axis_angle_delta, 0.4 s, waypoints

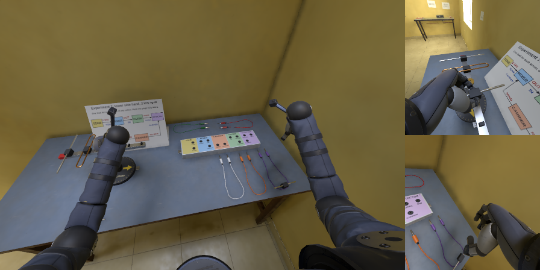R 517 -501 259, 0 0 -100, 42 -91 0, 25, tips 16 19 107, 16 74 107, 6 44 74, -10 41 66, -22 39 59. L 664 297 236, 59 -1 -81, 2 -100 2, 7, tips 15 -31 124, 15 -62 125, 7 -45 63, -10 -42 56, -22 -42 51. Base. Head -12 45. Camera 130 -17 754, 69 -15 -71, -21 -98 0

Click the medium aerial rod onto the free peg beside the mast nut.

right position: 0.0 0.0 0.0; rotation: 0.77 -0.55 -0.33 0.1; gripper: 2.5; thumb: 0.0 0.0 -0.1; index: 0.1 0.0 0.0; middle: 0.0 0.0 0.0; ring: 0.0 0.0 -0.1; little: 0.0 0.0 0.0
left position: 0.1 -0.2 -0.9; rotation: -0.28 0.89 -0.35 1.5; gripper: 0.0; thumb: 0.2 -2.1 -0.7; index: 0.3 2.1 -0.8; middle: 0.0 0.0 0.0; ring: 0.0 0.1 0.1; little: 0.0 0.0 0.0
base: 0.0 0.0 0.0
